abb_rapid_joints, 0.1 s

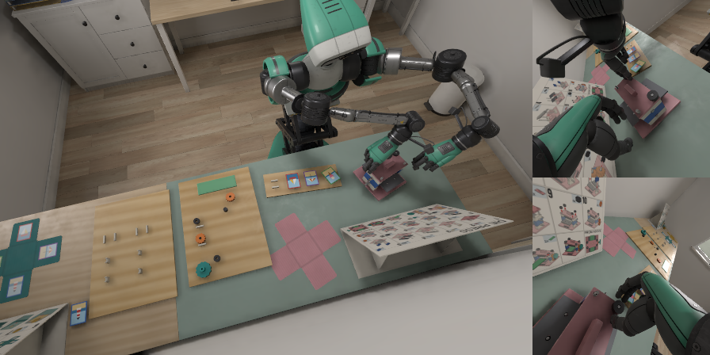R joints 124 -13 -101 60 90 -116 135, 521 76 122, 0 0 -100, 33 -94 0, 31, tips 15 24 125, 24 69 125, 6 69 125, -10 40 63, -21 39 58. L joints 127 53 -107 76 136 -80 -64, 564 246 148, 0 1 -100, -11 99 1, 34, tips 16 -22 124, 24 -71 125, 6 -72 125, -10 -41 67, -21 -39 60. Torso joints 172. Base. Camera 886 -415 1021, -43 7 -90, 24 97 -4
T_ROB_R: MoveAbsJ [123.5,-12.6,-100.7,59.8,90.2,-115.7,135.1], vmax, fine, tool0;
T_ROB_R: g_MoveTo 30.7;
T_ROB_R: Set_thumb [14.5,23.6,124.5];
T_ROB_R: Set_index [23.5,69.4,125.4];
T_ROB_R: Set_middle [5.9,69.1,125.1];
T_ROB_R: Set_ring [-9.5,40.5,62.6];
T_ROB_R: Set_little [-21.5,38.8,57.5];
T_ROB_L: MoveAbsJ [127.5,53.5,-106.9,75.8,135.7,-80.1,-63.8], vmax, fine, tool0;
T_ROB_L: g_MoveTo 34.5;
T_ROB_L: Set_thumb [15.6,-22.0,124.0];
T_ROB_L: Set_index [23.9,-71.2,125.0];
T_ROB_L: Set_middle [6.2,-71.7,124.9];
T_ROB_L: Set_ring [-9.8,-40.5,66.5];
T_ROB_L: Set_little [-20.9,-38.8,59.8];
Set_torso [172.4];
Set_base [0.0,0.0,0.0];

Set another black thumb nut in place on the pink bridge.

T_ROB_R: MoveAbsJ [125.3,-12.9,-102.1,59.4,92.4,-115.1,134.7], vmax, fine, tool0;
T_ROB_R: g_MoveTo 30.9;
T_ROB_R: Set_thumb [14.2,22.9,124.5];
T_ROB_R: Set_index [23.5,69.5,125.3];
T_ROB_R: Set_middle [5.9,70.1,125.1];
T_ROB_R: Set_ring [-9.5,40.6,64.2];
T_ROB_R: Set_little [-21.1,38.9,58.7];
T_ROB_L: MoveAbsJ [127.4,53.5,-106.9,75.9,135.7,-80.1,-63.8], vmax, fine, tool0;
T_ROB_L: g_MoveTo 34.3;
T_ROB_L: Set_thumb [15.8,-21.9,124.3];
T_ROB_L: Set_index [24.0,-71.4,125.1];
T_ROB_L: Set_ring [-9.9,-40.6,66.5];
T_ROB_L: Set_little [-20.6,-38.7,59.8];
Set_base [-0.2,-0.1,0.0];
